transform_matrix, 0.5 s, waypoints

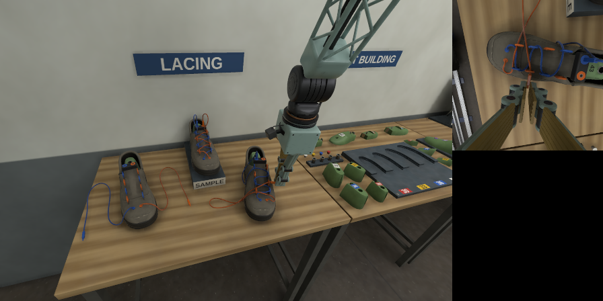R 755 -168 110, 10 -2 -99, 97 -24 10, 5. Camera 305 176 585, 79 -25 -56, -28 -96 3
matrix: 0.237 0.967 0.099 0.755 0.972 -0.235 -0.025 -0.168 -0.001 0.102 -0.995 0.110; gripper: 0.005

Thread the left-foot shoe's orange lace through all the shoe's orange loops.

matrix: 0.408 0.910 0.079 0.760 0.913 -0.406 -0.034 -0.225 0.001 0.086 -0.996 0.179; gripper: 0.000
